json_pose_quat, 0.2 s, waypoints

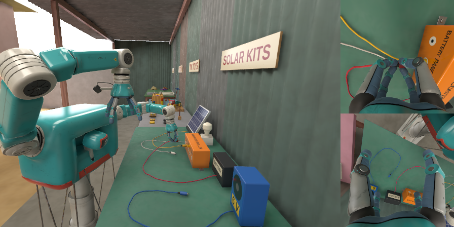R 333 -81 381, 0 0 -100, 0 100 0, 126, tips 0 -73 123, 72 0 123, 0 72 123, -72 0 123. L 378 469 89, 15 6 -99, 34 93 11, 11, tips 0 13 122, 8 0 122, 0 -11 123, -17 0 123. Base. Camera 705 -660 545, -29 93 -22, 95 30 2
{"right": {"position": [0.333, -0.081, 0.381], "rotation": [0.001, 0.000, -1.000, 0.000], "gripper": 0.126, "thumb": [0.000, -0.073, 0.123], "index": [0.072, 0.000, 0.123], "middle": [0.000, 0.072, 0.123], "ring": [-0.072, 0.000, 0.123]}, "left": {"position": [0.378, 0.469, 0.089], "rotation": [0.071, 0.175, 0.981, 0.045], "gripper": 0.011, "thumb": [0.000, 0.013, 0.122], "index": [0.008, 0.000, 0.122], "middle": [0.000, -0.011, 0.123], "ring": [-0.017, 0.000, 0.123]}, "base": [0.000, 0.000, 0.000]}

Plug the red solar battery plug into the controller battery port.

{"right": {"rotation": [0.000, 0.000, -1.000, 0.000]}, "left": {"position": [0.373, 0.505, 0.074], "rotation": [0.071, 0.196, 0.977, 0.044], "gripper": 0.000, "thumb": [0.000, -0.008, 0.107], "index": [-0.023, 0.000, 0.096], "middle": [0.000, 0.022, 0.096], "ring": [0.016, 0.000, 0.099]}}
